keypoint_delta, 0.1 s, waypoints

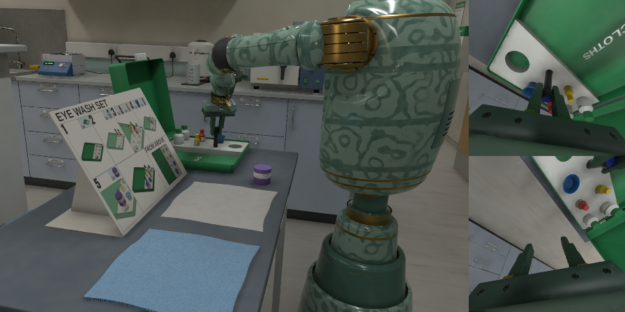R -36 244 1572, -23 96 19, -65 0 -76, 55. L -56 343 1404, -10 96 28, -95 0 -31, 18. Base. Camera 1249, 1 30 96, 100 -3 0

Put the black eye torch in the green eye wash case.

R500501499502499500501500501 L498507502507501500497501496 B500500500
